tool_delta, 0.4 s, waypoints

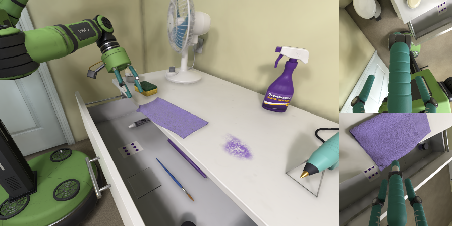R -122 241 522, 45 83 -34, 59 -56 -58, 44. L -350 -46 890, 0 100 0, 56 0 -83, 102. Camera 515, 1 52 85, 100 -3 0

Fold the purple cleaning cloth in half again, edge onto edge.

R506528503530498560500 L500500500
